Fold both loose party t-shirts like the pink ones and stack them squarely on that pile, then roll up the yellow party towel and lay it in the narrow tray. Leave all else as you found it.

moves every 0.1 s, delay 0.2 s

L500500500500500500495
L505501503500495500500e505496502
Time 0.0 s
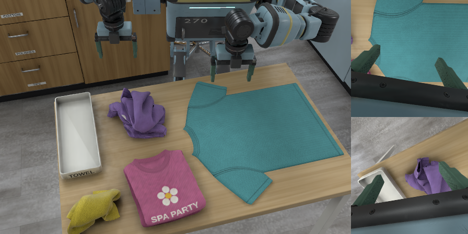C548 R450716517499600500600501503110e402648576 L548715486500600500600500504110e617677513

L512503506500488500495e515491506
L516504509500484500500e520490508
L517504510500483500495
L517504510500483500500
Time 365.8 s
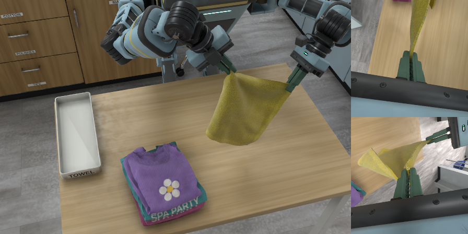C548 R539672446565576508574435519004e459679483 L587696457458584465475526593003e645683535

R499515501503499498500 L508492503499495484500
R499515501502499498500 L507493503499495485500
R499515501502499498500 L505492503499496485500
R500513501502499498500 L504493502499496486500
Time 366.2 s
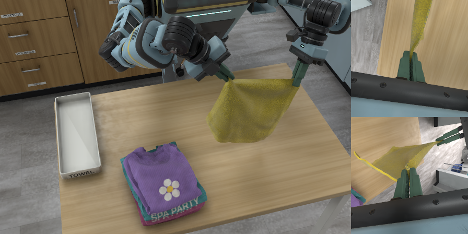C548 R538679446567573512571432518004e457685482 L591693458483591461475534591003e642676534

R500513501502499499500 L503494501499496488500
R500512501502499499500 L502495501499497490500
R499510500502499499500 L502496501499497491500
R499505500501499499500
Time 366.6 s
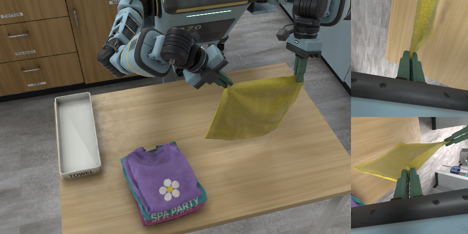C548 R538685447568572515570430517004e456690482 L592690459503591460477540589003e638670533

L500499500500500498500
hold
hold
hold
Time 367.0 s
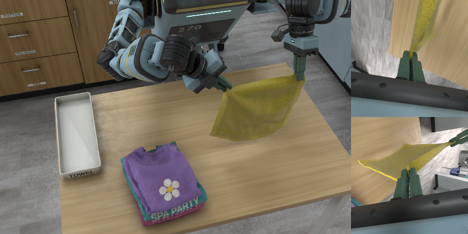C548 R538687447568571517569429517004e455691482 L593689459510591459478542588003e637669532

hold
hold
R499500500
hold
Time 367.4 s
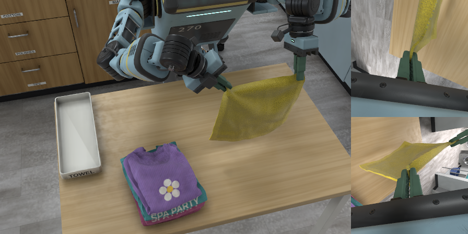C548 R538687447568571517569430517004e455691482 L593689459510591459478542588003e637669532

hold
hold
hold
hold
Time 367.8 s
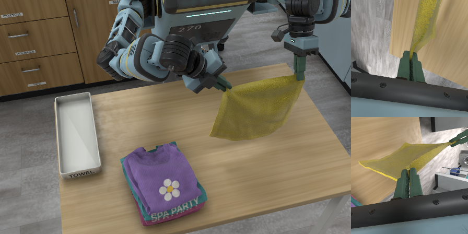C548 R538687447568571517569430517004e455691482 L593689459510591459478542588003e637669532

hold
hold
hold
hold
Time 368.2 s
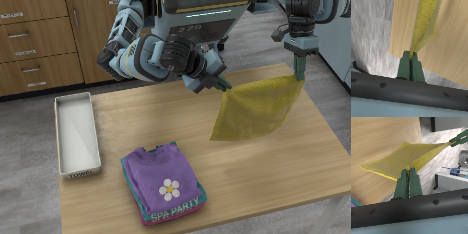C548 R538687447568571517569430517004e455691482 L593689459510591459478542588003e637669532

hold
hold
hold
hold
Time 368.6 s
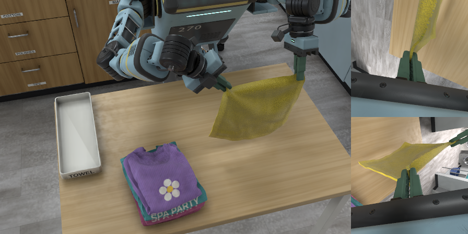C548 R538687447568571517569430517004e455691482 L593689459510591460478542588003e637669532

hold
hold
hold
R501504493 L502503494
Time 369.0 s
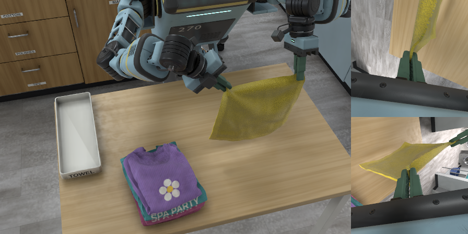C548 R538687447568571517569430517004e455691482 L593689459510591459478542588003e637669532

R503509487 L504507488
R504513485 L505510486
R503514488 L505511488
R502514491 L504511492
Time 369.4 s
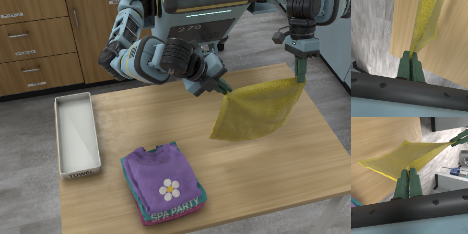C548 R539689443568571517569429517004e458692482 L594691456510591460478542588003e636670531

R501514495 L502512496
R499515502e492506500 L500513502
R497515509500500501500e486509502 L498513509501500500500
R494513517 L496513518502500501500
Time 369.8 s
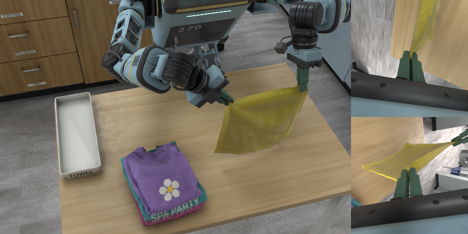C548 R540695440568571517569429517004e459694482 L595695453510591460478542588003e636672530

R494514524500500501500 L495514524503500501500
R493515527500500502500 L494516527
R492517528500500502500 L494518528503500500500
R492519528500500502500 L494520528503499500500
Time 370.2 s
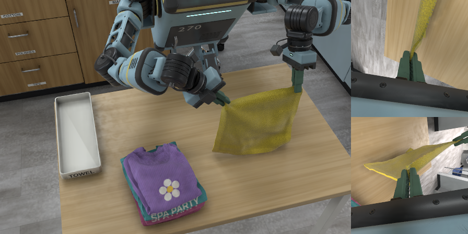C548 R538701447567572517570431517004e451699483 L593701460509592462478539589003e640675533

R492522528500500502500 L493522528504499501500
R492525528500500503500 L494525529504500501500
R492527529499500503500 L494527530504500500500e510508508
R492528531499500503500 L493528530504500500500
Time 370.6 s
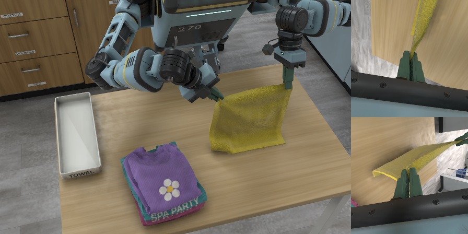C548 R534711460565574516572433518004e440708487 L590711473508594466477535591003e646681537

R492529531500500503500 L492528531504500501500
R492529530500500503500 L493530531504500501500
R492530530500500503500e483510511 L494530530504500501500
R492530529500500503500e483508511 L493530529504500501500
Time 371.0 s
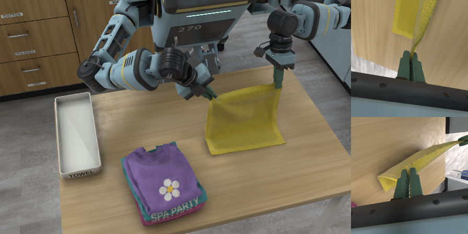C548 R531723473562577515575437519004e432715491 L587723487507595471477530592003e649685540

R492530529499500504500 L493530528505500501500
R492531528499500504500 L494531528505500501500
R492531527499500504500 L494531528505500501500
R493529525500500504500 L494528526505500501500
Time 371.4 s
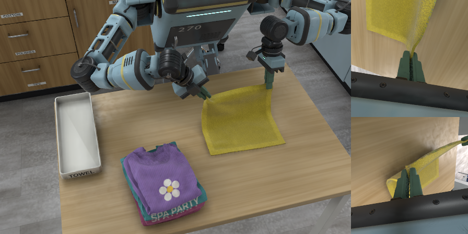C548 R529735484558580514578440519004e427718495 L584735497506597475477525594003e651690541

R494524523499500504500 L495524523505500501500
R494521520499500504500 L496521520504500500500
R495517518500500503500 L496518519503500500500e500507501
R495515516500500503500 L496515517
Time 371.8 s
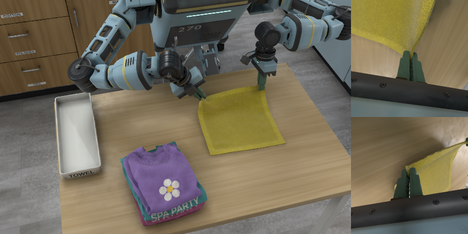C548 R526747495554583513581444520004e423723499 L581747509504598482476518595003e652697543

R495513514499500503500 L496513515502500500500
R496511512499500503500 L497511513
R497508509 L498507509502500501500
R498504505500500502500 L500503505
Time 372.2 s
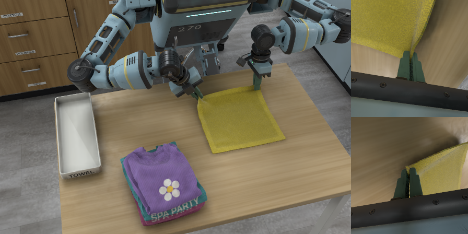C548 R524754503551585512583448521004e421725502 L579754516504599485476515596003e652701543

L501501502
hold
L500500500
R500500499500500501510 L500500500500500499510
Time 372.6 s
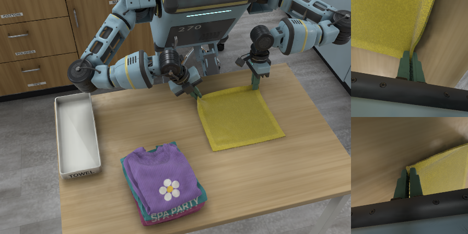C548 R523756505549586512584450521004e421726502 L579756519503599486476514596003e652702544

R499499499499500502507
R497499499499500504509 L500499500500500500520
R496498500499500505500
R495496499499500505509 L500497500501500500507
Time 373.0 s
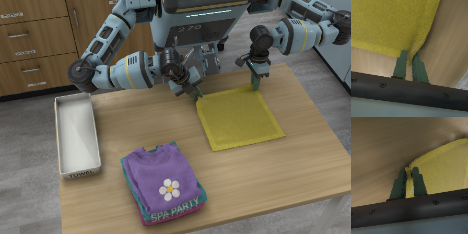C548 R523756505548587512585451521013e422726502 L579756519504599486476514596013e652702543

R493491499498500505500 L501492501502502500500
R490488498498500506506 L501486503503505500507
R489487497498500507500 L501484504504506501500
R490488497499500507500 L501486503505507501500
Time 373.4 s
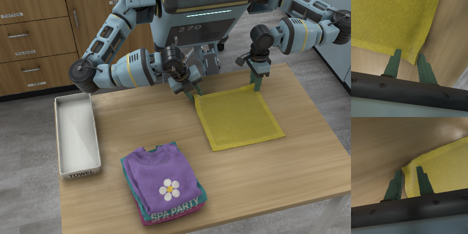C548 R520753505540591509588459522034e424722499 L579754519503599488478512597039e652700544

R495493495499500505500 L502491500503511500500
R499498493499500504503 L503497497501515500500
R501501491499500504500 L504500494500517500500
R502501488499500504500 L504501490500518500504
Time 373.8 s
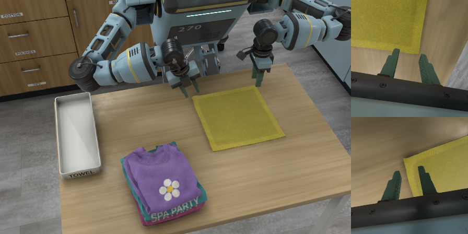C548 R517749503533594508591466523034e425719497 L580749520501600493489507599040e653698544

R503501485499500504500 L504501487500518500500e502496502
R504501483499500503504 L504501484500517500500
R505501481499500503500 L505501481500517500500
R506501479499500503500 L505501479500518500500
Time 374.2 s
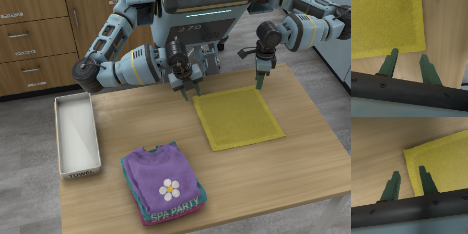C548 R518749497526596506593473523041e430718494 L582749515499600493519507598044e654697545

R507501477499500503500 L506501477500518500500
R507502475499500504503 L506502476500518500504
R508502474499500504500e514494492 L506502474500518500500
R509502473499500503500e515493492 L506502472500518500500
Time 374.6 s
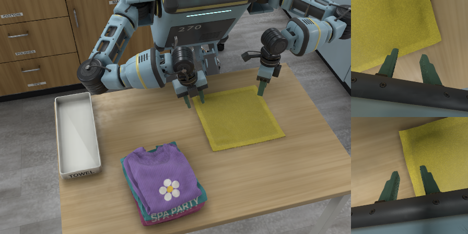C548 R520750489522597506594477524041e434717492 L584749507498600494541506591044e654697545

R510501472499500503500 L507501470500518500500
R510501471499500503504 L507502470500518500500
R510501471498500503500 L507502469499517500500
R511502471498500504500 L506502469499517500503
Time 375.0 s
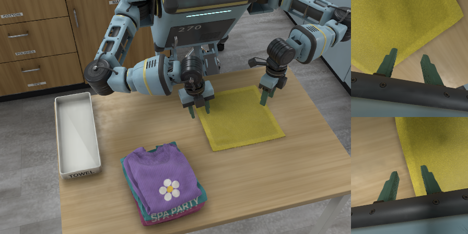C548 R524751477517598505595482524044e441715488 L587750495496600496564506577048e651698542

R512502471499500504500 L506502469500518500500e489497488
R512503471499500503504 L507503469500518499505
R513502472498500503500 L507502469499518499500
R513502473498500503500 L506502469499518500500
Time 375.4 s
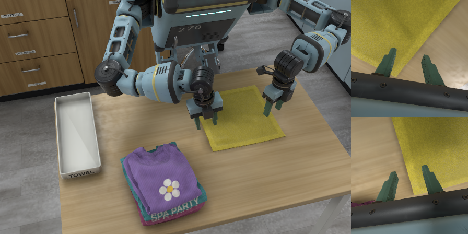C548 R529751465511599504596488524048e450713485 L589751482495600497582506557051e647698537

R513502473499500503500 L507503470500518500500
R513502476499500503500 L506503473500517500500
R508501485 L503502484500510500500
hold
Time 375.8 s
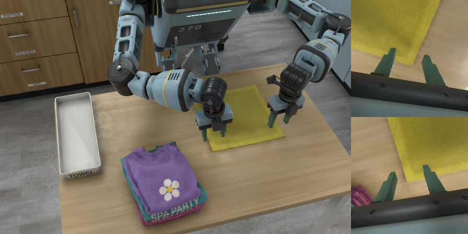C548 R534752453507600502597493524052e461710484 L593752468495600499594505533053e641698531

R500500500
hold
hold
hold
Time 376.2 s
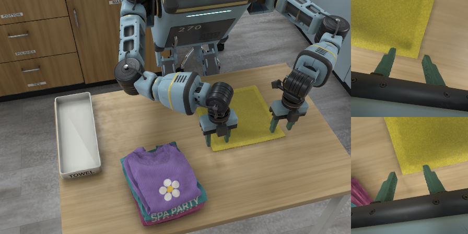C548 R536753449505600501597495524052e466709483 L593753464495600499597505525053e638698529

R500500500499479500500e499495499
R500500500497457500500
R500500500497449500500
R500500500497448500500
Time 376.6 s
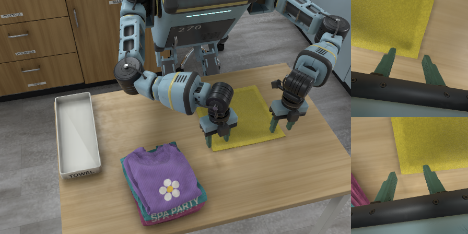C548 R536753449505600501589495545052e465708483 L593753464495600499597505525053e638698529

R500500500497447499500e498494499
R500500500497448499500
R500499500497448500500
R500500500497448500500
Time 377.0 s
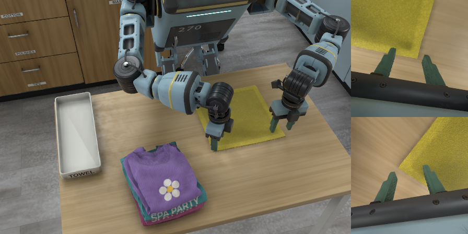C548 R536753449505600501523498597052e465706483 L593753464495600499597505525053e638698529

R500500500497448499500
R500500500497448499500e499495499
R500500500497448500500
R499500500497448500500
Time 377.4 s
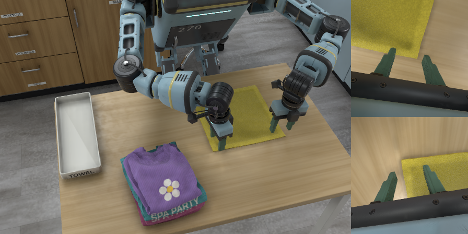C548 R536753449505600501456501590052e465705483 L593753464495600499597505525053e638698529

R500500501497447499500
R500500500497448499500e499494499
R500500500497448500500
R500501499497451500500 L501501500
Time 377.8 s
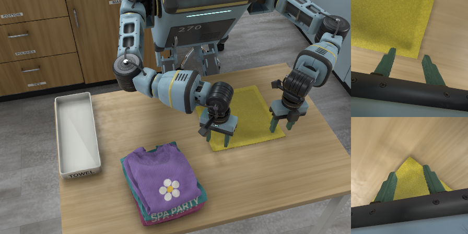C548 R536753449505600501405505532052e465704482 L593753464495600499597505525053e638698529

R501506499498469499500 L502506499
R501511499 L503511498
R500512499500499500500 L502512498
R501509498 L502509499
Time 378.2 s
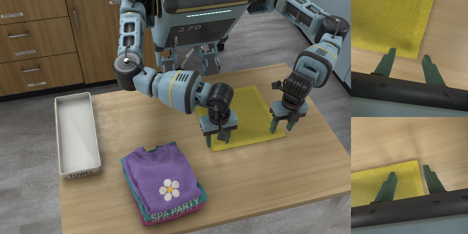C548 R536755449505600501403505476052e465704482 L594755464495600499597505525053e638699529

R501505499 L501505500
R500502500
hold
hold
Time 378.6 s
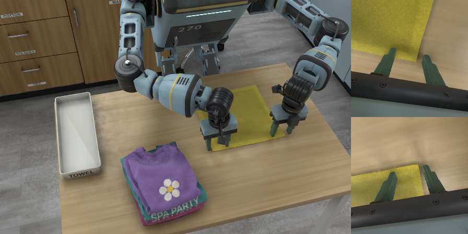C548 R537758448505600501403505476052e465705482 L595758464495600499597505525053e638700529

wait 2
R500502500 L500502500
R500503500 L500503500
R500504500 L500504500
R500504500 L500504500
hold
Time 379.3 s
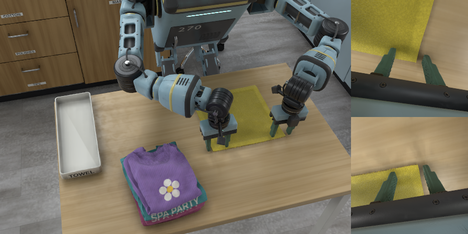C548 R536758448505600501403505476052e465705483 L595758464495600499597505525053e638701530

hold
R500502500 L500502500
R500503500500500500496 L500503500500501500495
R502503500 L499503499
R503503501500500501492 L497503499500500499492
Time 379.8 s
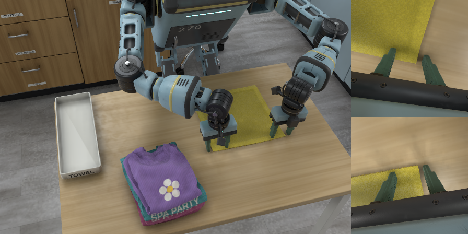C548 R537759448505600501403505476052e465706483 L595759464495600499597505525053e638701530

R504503501 L496503499
R503502501500500501492 L497502499501500499492
R504502501 L497503499501500499500
R503503500500500502495 L498503499500500498494
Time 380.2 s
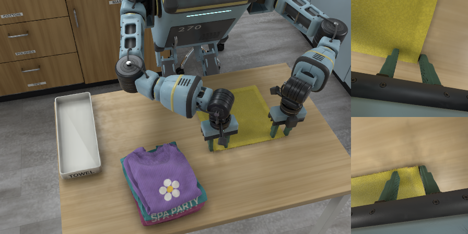C548 R537759448505600501403505476041e466706483 L594759463496600499597505524042e637701529

R503502500 L497503499
R503502500500500502493 L498503499501500499494
R504503501 L497503499501500499500
R503503500499500501495 L498503500501500498494
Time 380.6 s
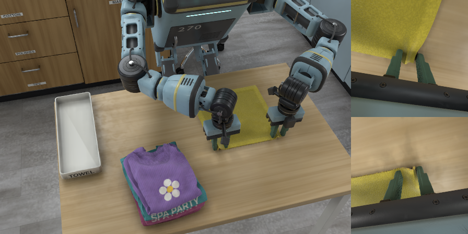C548 R539759449503600501403503476029e468706483 L592759463497600499597503524028e636701528

R503503500499500501500 L497503500
R503503500500500502493 L497503499500500498493
R504503501 L497503499
R503503501500500501494 L497503499501500499493
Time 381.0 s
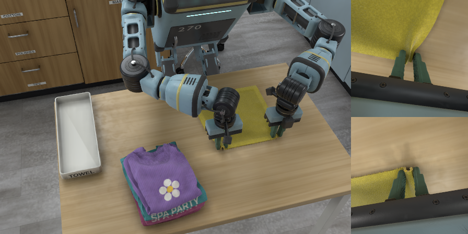C548 R540759449502600500403502476017e470705483 L591759463498600500597502524017e635701527

R503503501500500501494 L496503499501500499494
R503503500 L497504500
L498504500
hold
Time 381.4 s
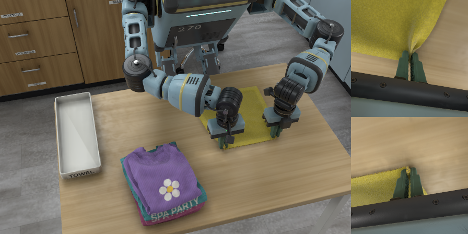C548 R542759450500600500403500476006e473705483 L589759462500600500597500524006e633700526

R500503500500500501490
hold
hold
hold
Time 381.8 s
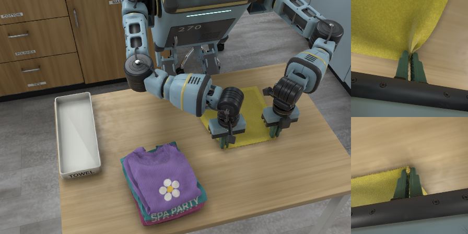C548 R542759450500600500403500476004e473705483 L589759462500600500597500524006e633700526

R500497500501500493500 L500498500499500506500
R500491500503500487500 L500492500497500513500
R500487500504500484500e473503500 L500488500496500516500
R501485501504499484500e475504501 L500485500496500516500
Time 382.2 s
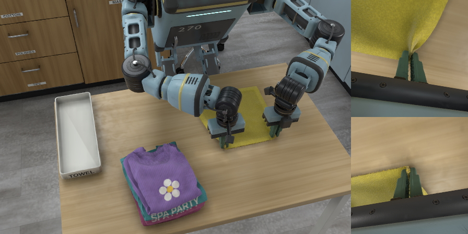C548 R542758450506600501403506476004e471705483 L589758462494600499597506524006e634701526

R500483501505500483500e474505502 L500483501496500517500
R500481501505500482500 L499481501496500518500
R499478501504500482500 L500479501496500517500
R499479502504500483500 L500479502496500517500
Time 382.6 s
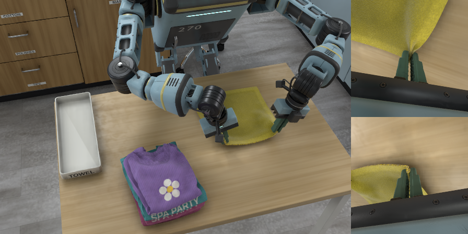C548 R542751450530595508408531477004e460707483 L589751462470595492592531523006e642703533

R500479502505500483500 L500479502496500518500
R500479502505500482500 L500480502496500518500
R500479501505500482500 L499479501496500517500
R499479502505500482500 L499478501496500517500e509506513
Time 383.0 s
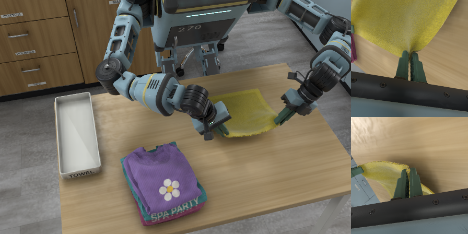C548 R542741451556581514421558480004e449712485 L589741463443581486579558520006e650706541

R499478502506501483500 L500478502497499518500e509506513
R499476503507502483500 L500476503498497519500
R499475503508503483500 L499476503499497518500
R499475503508503483500e489509507 L499475503500498518500
